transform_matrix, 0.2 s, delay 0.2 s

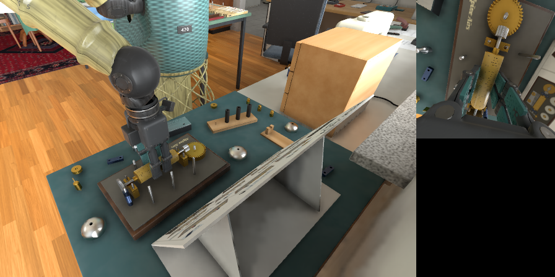R 684 -297 73, 0 1 -100, 97 25 0, 32. Base. Camera 1069 -358 470, -67 35 -65, 47 88 -1
matrix: -0.248 0.969 0.000 0.684 0.969 0.248 0.006 -0.297 0.006 0.002 -1.000 0.073; gripper: 0.032
base: 0.000 0.000 0.000

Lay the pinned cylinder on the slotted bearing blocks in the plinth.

matrix: -0.248 0.969 0.001 0.683 0.969 0.248 0.006 -0.298 0.005 0.002 -1.000 0.064; gripper: 0.024
